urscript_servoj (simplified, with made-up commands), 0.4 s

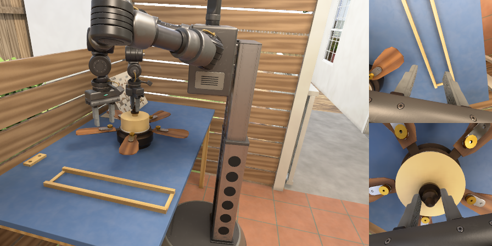R joints 104 2 -127 113 -51 0 -31, 423 -70 971, 0 0 -100, -73 69 0, 37. L joints 114 52 -120 126 -73 6 -60, 425 350 1067, 0 0 -100, 65 76 0, 48. Torso joints 841. Base. Camera 80 1183 1436, 5 -92 -39, -100 -8 6
right: servoj([1.8214, 0.0400, -2.2227, 1.9756, -0.8924, -0.0037, -0.5359])
right: rq_move(169)
left: servoj([1.9916, 0.9123, -2.0989, 2.1910, -1.2724, 0.0987, -1.0550])
left: rq_move(143)
set_torso([0.841])
set_base([0.000, 0.000, 0.0000])

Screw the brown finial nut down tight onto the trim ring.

right: servoj([1.8437, 0.0238, -2.2571, 1.9771, -0.8466, 0.0085, -1.5636])
set_base([0.000, 0.000, 0.0001])
